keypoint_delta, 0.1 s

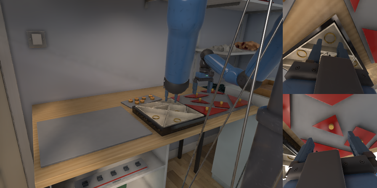R 389 352 1075, 0 100 0, 96 0 28, 94. L 186 382 997, 0 100 1, 97 0 -26, 43. Base. Camera 438, 1 33 94, 100 -3 0

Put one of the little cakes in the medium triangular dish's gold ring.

R500500500 L500481500500501500500501500 B500500500
